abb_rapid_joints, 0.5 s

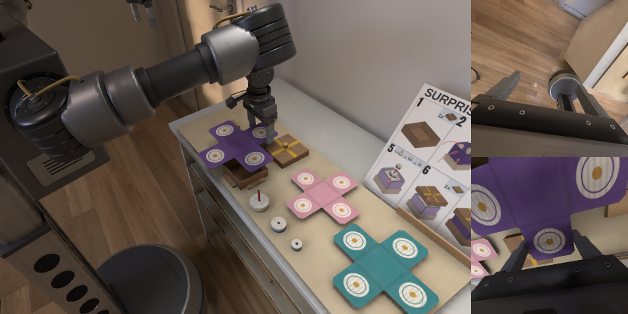R joints 103 26 -121 94 -64 9 -13, 557 -235 84, 1 0 -100, 18 98 0, 85. L joints 131 35 -135 85 -75 35 131, 564 386 297, 0 0 -100, 0 -100 0, 110. Torso joints 737. Camera 27 -799 693, 44 59 -67, 74 -66 -10
T_ROB_R: MoveAbsJ [102.6,26.1,-121.1,93.6,-63.7,9.4,-13.1], vmax, fine, tool0;
T_ROB_R: g_MoveTo 84.6;
T_ROB_L: MoveAbsJ [131.4,34.6,-134.9,84.6,-75.1,34.6,131.3], vmax, fine, tool0;
T_ROB_L: g_MoveTo 110.0;
Set_torso [737.4];

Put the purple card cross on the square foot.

T_ROB_R: MoveAbsJ [102.3,34.3,-124.0,100.3,-61.8,5.3,-15.5], vmax, fine, tool0;
T_ROB_R: g_MoveTo 76.0;
T_ROB_L: MoveAbsJ [131.5,34.5,-135.0,84.5,-75.2,34.7,131.1], vmax, fine, tool0;
Set_torso [736.1];
